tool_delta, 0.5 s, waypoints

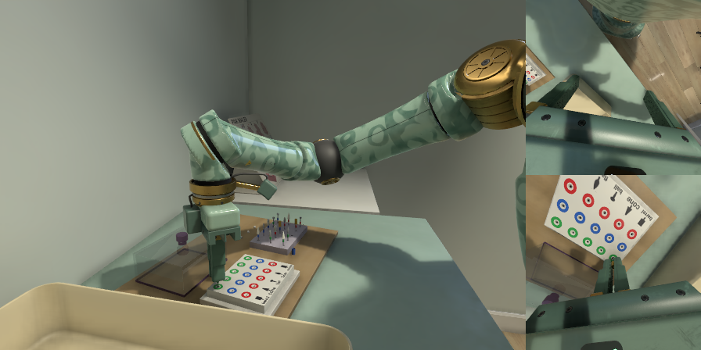R -75 271 461, 0 100 0, 40 -1 -92, 5. L 273 16 189, 0 100 0, 40 0 -92, 110. Base. Camera 335, 0 24 97, 100 0 0

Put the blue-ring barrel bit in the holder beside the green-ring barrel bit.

R501500500500500500512 L500500500 B500500500
